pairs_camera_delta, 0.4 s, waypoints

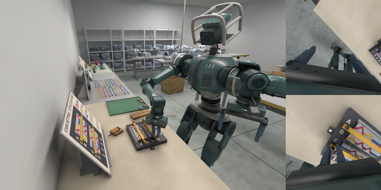R 74 227 800, 0 93 38, -92 -15 37, 18. L 366 143 546, 0 93 38, -80 -23 55, 110. Base. Camera 574, 0 -92 -38

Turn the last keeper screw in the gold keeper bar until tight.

R: position x=+0 y=-1 z=+0 rotation rx=-0.3 ry=-51.1 rz=-21.4 | base forward=+0 left=+0 turn_left=+0.0
